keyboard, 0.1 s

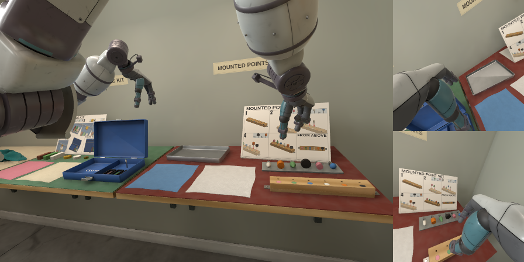R 307 177 697, -5 94 34, 85 -14 50, 37, tips 22 16 153, 22 92 154, 8 54 93. L -255 59 1028, 0 100 0, -32 0 -95, 119, tips 22 14 152, 30 -130 154, 6 -130 154. Base. Camera 412, -2 21 98, 100 9 0

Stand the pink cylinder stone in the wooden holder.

R> d18 f18 w10 i3 e6 j1 x13 thumb 0 2 0 index 1 -2 0
